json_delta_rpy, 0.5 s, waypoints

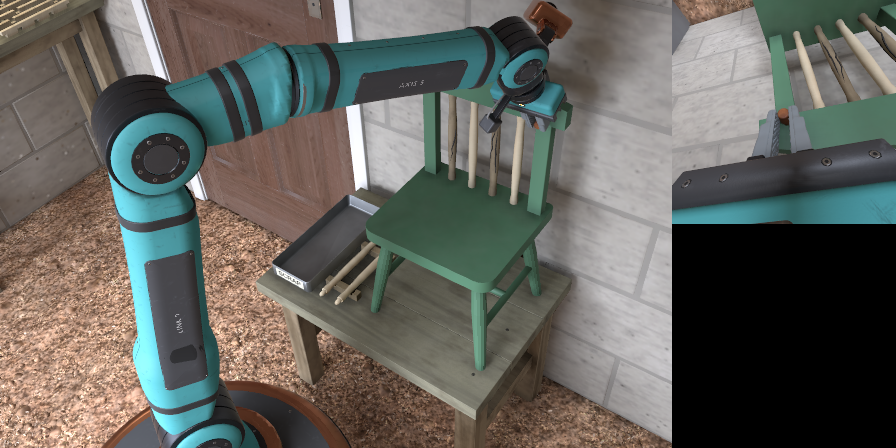R 611 -494 510, 47 -19 -86, 36 93 -1, 14. Camera -439 -550 1242, 67 30 -68, 32 -94 -11

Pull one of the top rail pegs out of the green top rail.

{"arm": {"position": {"x": -84.6, "y": 37.0, "z": -52.0}, "rotation": {"roll": 0.1, "pitch": 0.3, "yaw": 0.0}, "grip": 0.00}}
